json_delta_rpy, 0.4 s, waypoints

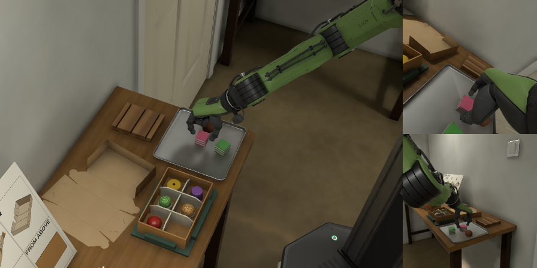R 397 -427 839, 4 3 -100, 58 -82 0, 25, tips 15 19 125, 15 75 125, 6 44 74, -10 40 66. Base. Camera 1089 436 2074, -42 -52 -75, -83 54 8

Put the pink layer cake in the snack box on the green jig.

{"arm": {"position": {"x": -0.2, "y": -0.1, "z": -0.4}, "rotation": {"roll": 0.1, "pitch": 0.0, "yaw": 0.0}, "grip": 0.18, "thumb": {"thumb_x": 0.0, "thumb_y": 6.0, "thumb_z": 0.0}, "index": {"index_x": 0.0, "index_y": -5.0, "index_z": 0.0}, "middle": {"middle_x": -0.1, "middle_y": -0.3, "middle_z": -0.3}, "ring": {"ring_x": 0.0, "ring_y": 0.0, "ring_z": -0.4}}}
